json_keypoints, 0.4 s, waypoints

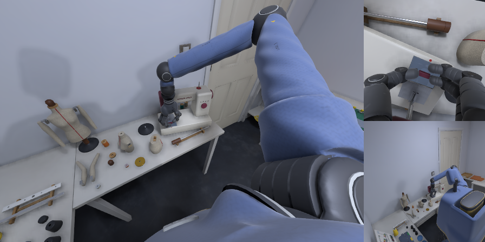R 681 -247 839, 0 -1 -100, -12 99 -1, 20, tips 0 -23 160, 15 17 159, -15 22 161. Base. Camera 129 -44 1430, 63 -33 -70, -46 -89 0
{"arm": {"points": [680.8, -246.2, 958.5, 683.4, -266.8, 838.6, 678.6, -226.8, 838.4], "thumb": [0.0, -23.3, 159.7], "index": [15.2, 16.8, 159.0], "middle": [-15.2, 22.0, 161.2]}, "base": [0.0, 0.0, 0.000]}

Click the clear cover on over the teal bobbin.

{"arm": {"points": [681.0, -247.0, 969.6, 683.7, -267.9, 849.7, 678.8, -227.4, 849.5], "thumb": [0.0, -24.1, 159.0], "index": [15.2, 17.8, 159.1], "middle": [-15.2, 23.3, 161.6]}, "base": [-0.1, 0.0, 0.000]}
